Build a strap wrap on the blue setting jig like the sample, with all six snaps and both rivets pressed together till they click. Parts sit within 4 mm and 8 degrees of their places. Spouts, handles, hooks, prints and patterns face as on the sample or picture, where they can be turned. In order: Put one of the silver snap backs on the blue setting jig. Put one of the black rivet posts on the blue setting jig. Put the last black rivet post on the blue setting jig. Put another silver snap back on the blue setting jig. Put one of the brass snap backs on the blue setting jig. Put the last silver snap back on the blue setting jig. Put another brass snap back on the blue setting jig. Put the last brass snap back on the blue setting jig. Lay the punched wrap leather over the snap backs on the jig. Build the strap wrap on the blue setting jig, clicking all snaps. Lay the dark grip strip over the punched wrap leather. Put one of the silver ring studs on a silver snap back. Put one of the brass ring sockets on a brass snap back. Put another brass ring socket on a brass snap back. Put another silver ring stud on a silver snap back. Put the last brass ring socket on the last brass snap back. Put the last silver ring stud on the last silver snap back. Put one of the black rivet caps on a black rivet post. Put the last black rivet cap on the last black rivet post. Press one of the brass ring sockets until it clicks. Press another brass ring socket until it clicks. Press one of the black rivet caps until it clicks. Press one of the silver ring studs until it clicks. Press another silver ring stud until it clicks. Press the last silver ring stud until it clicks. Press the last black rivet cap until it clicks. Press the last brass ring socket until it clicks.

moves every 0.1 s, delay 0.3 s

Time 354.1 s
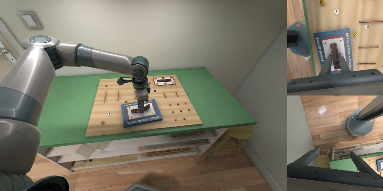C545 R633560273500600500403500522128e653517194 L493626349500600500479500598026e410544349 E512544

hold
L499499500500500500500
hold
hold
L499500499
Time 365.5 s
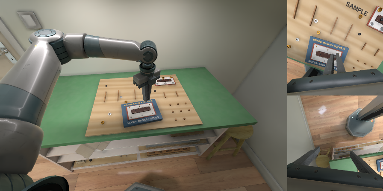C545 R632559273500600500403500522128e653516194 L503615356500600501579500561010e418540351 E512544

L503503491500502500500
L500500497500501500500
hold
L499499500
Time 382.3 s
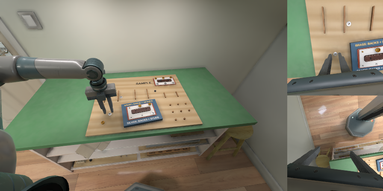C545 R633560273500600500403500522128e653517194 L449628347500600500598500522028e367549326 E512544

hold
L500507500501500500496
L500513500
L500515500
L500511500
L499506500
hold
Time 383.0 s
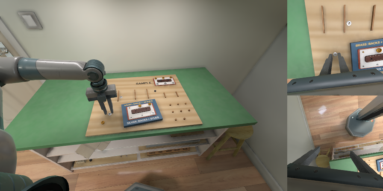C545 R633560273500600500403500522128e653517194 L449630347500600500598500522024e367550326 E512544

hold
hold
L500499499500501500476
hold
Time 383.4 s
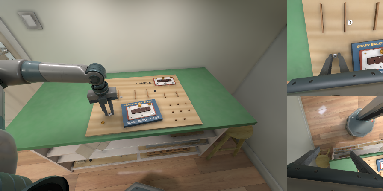C545 R633560273500600500403500522128e653517194 L449633347500600500598500522024e367552326 E512544

hold
hold
hold
L499493499
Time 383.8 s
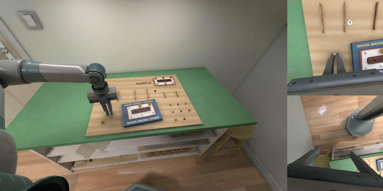C545 R633560273500600500403500522128e653517194 L449633347500600500598500521010e368552326 E512544

L500485499
L506471497e504484503
L515462495e512479509
L529462491e523479518
L540470487e533482525
L548482484e543486530
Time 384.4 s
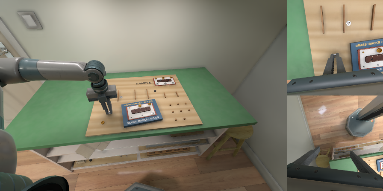C545 R633560273500600500403500522128e653517194 L449628347500600501598500521010e368550326 E512544

L550492484e546489530
L547498484
L542501486
L531502489
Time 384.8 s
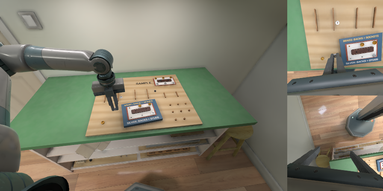C545 R633560273500600500403500522128e653517194 L462617343500600501598500521010e378542334 E512544

L521503493
L510502496
hold
hold
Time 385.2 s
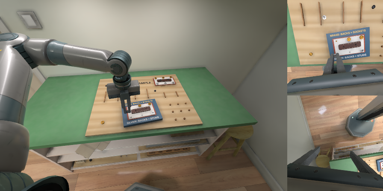C545 R633559273500600500403500522128e653516194 L478616338499600500598501521010e394540343 E512544

hold
L499509500
L499518501
L499523501
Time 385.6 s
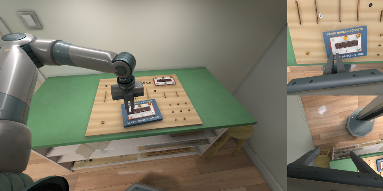C545 R633559273500600500403500522128e653516194 L480617337500600500598500521010e396541344 E512544

L499520500500499499500
L499514499
L499508499
L499503500500500500500
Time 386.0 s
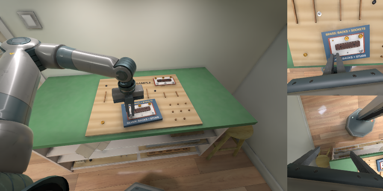C545 R633559273500600500403500522128e653516194 L480623338500600500598500521010e397544345 E512544

hold
hold
hold
L499500499500500500518
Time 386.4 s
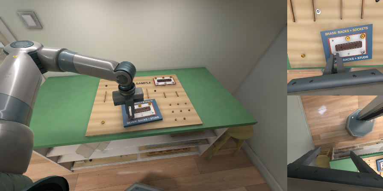C545 R633559273500600500403500522128e653516194 L480626338500600500598500522010e396547345 E512544

hold
hold
hold
L499495499
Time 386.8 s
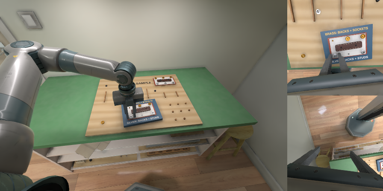C545 R633559273500600500403500522128e653516194 L480626338500600500598500522028e397547345 E512544

L499489499
L494485499
L486488498500498500500
L472492495500495500500
L457495493500491500500e459497478
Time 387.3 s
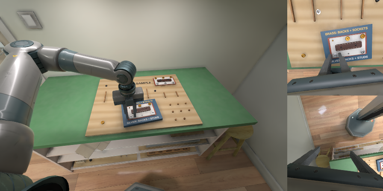C545 R633559273500600500403500522128e653516194 L480625338500600500598500522028e397546345 E512544

L445497491500489500500e447499469
L438499491500488500500e442501461
L439503490500488500500
L444507491500489500500
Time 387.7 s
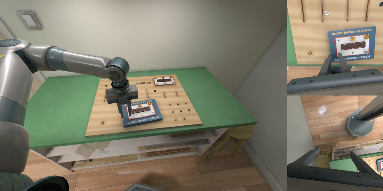C545 R632559273500600500402500522128e653516194 L472622337500600500596500527028e388545340 E512544

L454511492500491500500
L467514495500494501500
L481512497500497501500
L491507498
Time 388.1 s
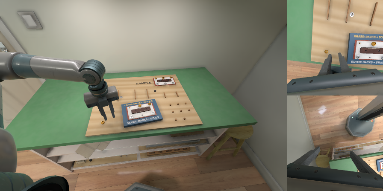C545 R633560273500600500403500522128e653517194 L451623334501600500591499541028e367546326 E512544

L497502499
hold
hold
L500507500
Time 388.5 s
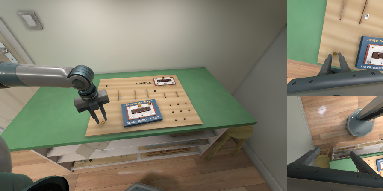C545 R633560273500600500403500522128e653517194 L442627333500600500589500546028e359550318 E512544

L500515500500499500500
L500517500
L500512500
L500506500
L499502499
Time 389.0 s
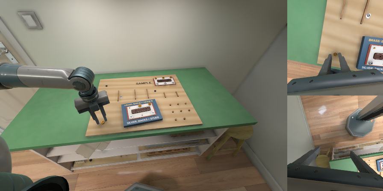C545 R633560273500600500403500522128e653517194 L442630333500600500589500546028e360551319 E512544

hold
hold
hold
L500499500500500500472
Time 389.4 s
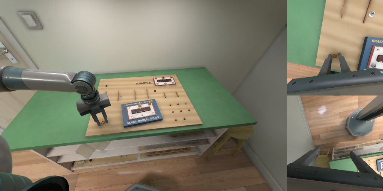C545 R633560273500600500403500522128e653517194 L442633333500600500588500547028e360552319 E512544

hold
hold
hold
L499498499
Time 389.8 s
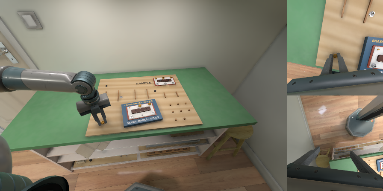C545 R633560273500600500403500522128e653517194 L442633333500600500588500547017e360552319 E512544

L499493499
L501484500
L507472504500499500500
L516462509500497500500e514479514
L531462518500493500500e528477527
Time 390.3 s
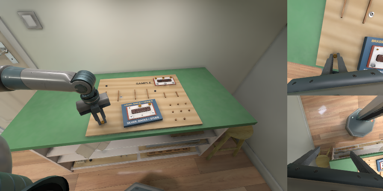C545 R633560273500600500403500522128e653517194 L442632333500600500588500547017e360552319 E512544

L544469526500490500500e542477537
L553482531500488500500
L555492533500488500500
L551498531501489500500
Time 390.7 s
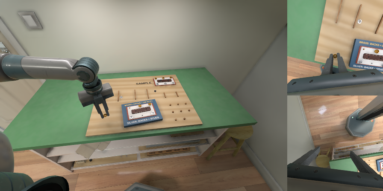C545 R633560273500600500403500522128e653517195 L450620337500600500586500551017e364546323 E512544

L545501527501490499500
L534503520501493499500
L522504513501495499500
L511503507
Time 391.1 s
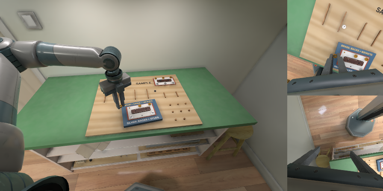C545 R633560273500600500403500522128e653517194 L469617349499600499578501563017e383542337 E512544

hold
hold
hold
L499509499
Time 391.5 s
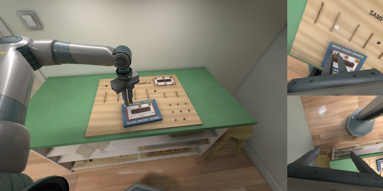C545 R633560273500600500402500522128e653517194 L477618353500600500574500567017e393542343 E512544

L499518500
L499523500e502510502
L499520500
L499513500
L499507499
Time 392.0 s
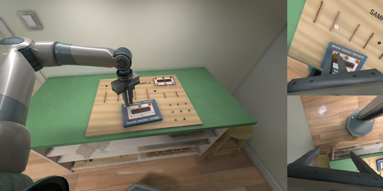C545 R633560273500600500403500522128e653517194 L477621354500600500574500567017e393544343 E512544

L499503499
hold
hold
hold
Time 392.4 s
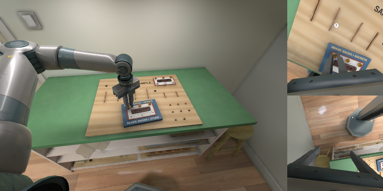C545 R633560273500600500403500522128e653517194 L477626354500600500574500567017e394546343 E512544

hold
L499500499500500500511
hold
hold
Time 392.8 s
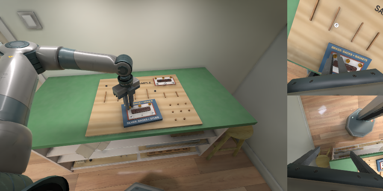C545 R633560273500600500403500522128e653517194 L477627354500600500574500567017e394547343 E512544

hold
L499498499
L499492499
L498486500500499500500
L495486506500495500500
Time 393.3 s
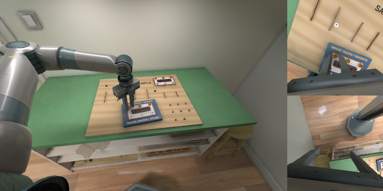C545 R633560273500600500403500522128e653517194 L477627354500600500574500567028e394547343 E512544

L491490513500489500500
L485494525500479500500
L479497534500471500500
L475499541500466500500
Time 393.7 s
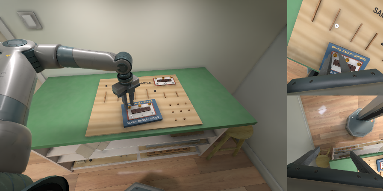C545 R633560273500600500403500522128e653517194 L477624354500600500573500569028e393545343 E512544

L473501542501465500500e490502495
L474504540501466500500e492502496
L477507536501469500500e496503498
L483511527501477500500e499506500
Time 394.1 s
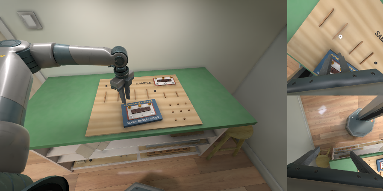C545 R633560273500600500403500522128e653517194 L470622365500600499548501588028e390545341 E512544

L489512518501485500500e501506501
L494509509501492500500
hold
hold
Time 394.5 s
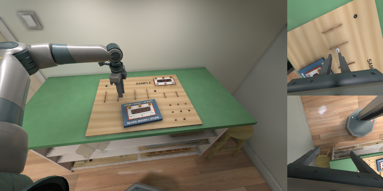C545 R633560273500600500402500522128e653517194 L463625379500600500511500599028e387546340 E512544

hold
L499507499500501500496
L500514500
L500516500
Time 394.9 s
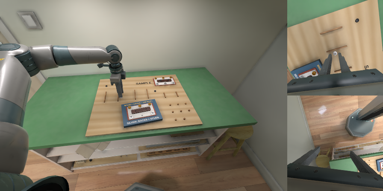C545 R633560273500600500402500522128e653517194 L461628381500600500504500600028e387548340 E512544

L500511500
hold
L499502499
hold
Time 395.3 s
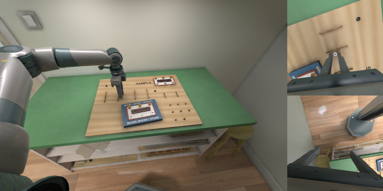C545 R633560273500600500403500522128e653517194 L461631381500600500505500600024e388550341 E512544

hold
hold
L499499499500500500476
hold
hold
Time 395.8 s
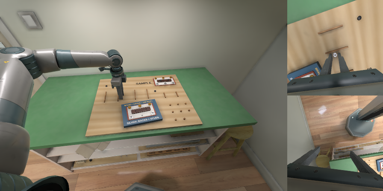C545 R633560273500600500403500522128e653517194 L461633381500600500505500600024e388550341 E512544

hold
L499498499
L499492499
L500484499
L504470494500504500500
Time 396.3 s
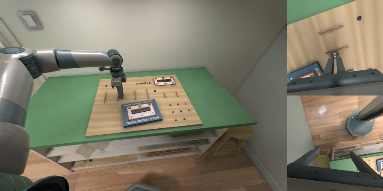C545 R633560273500600500403500522128e653517194 L461633381500600500505500600010e388550341 E512544

L510461487500510500500
L519460475500519500500e507480502
L527468465500526500500e511482504
L533480459499531500500e516487507
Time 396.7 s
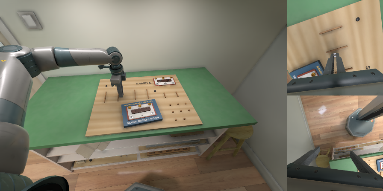C545 R633560273500600500403500522128e653517194 L462628381500600500506500600010e388548340 E512544

L535490458499533500500e519493509
L535497457499533500500e521496510
L534500457499534500500
L534500456499534499500
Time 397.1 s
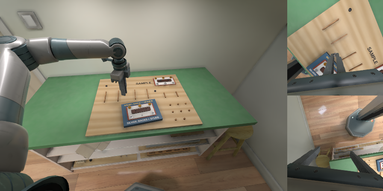C545 R633560273500600500403500522128e653517194 L470616370500600501534499594010e391542341 E512544

L534501457499533499500
L532502460500531499500
L528503464500527500500
L521504473500521500500
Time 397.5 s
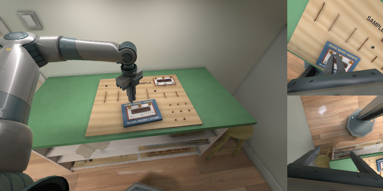C545 R633560273500600500403500522128e653517194 L483615355499600500569500572010e399540345 E512544

L513504482499514500500
L506503490499507499500
hold
hold
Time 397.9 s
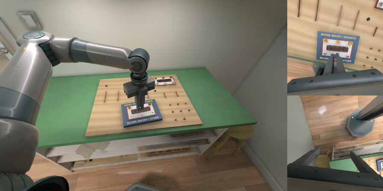C545 R633560273500600500403500522128e653517194 L493617342499600501590500544010e410541349 E512544

hold
hold
L499509500
L499519501e503508501
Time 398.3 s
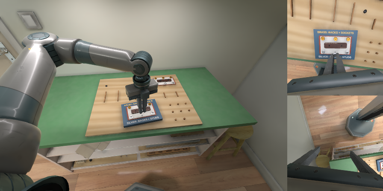C545 R632560273500600500403500522128e653516194 L495618340500600500592500538010e411542349 E512544

L499523501e503513502
L499519501501500500500e503512502
L499512500e502507501
L499509499e501507501
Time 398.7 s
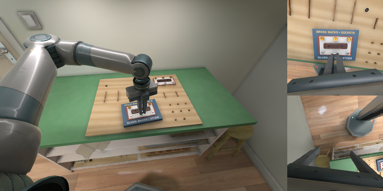C545 R632559273500600500403500522128e653516194 L495621340500600499592500538010e411543350 E512544

Le501502500
hold
hold
hold
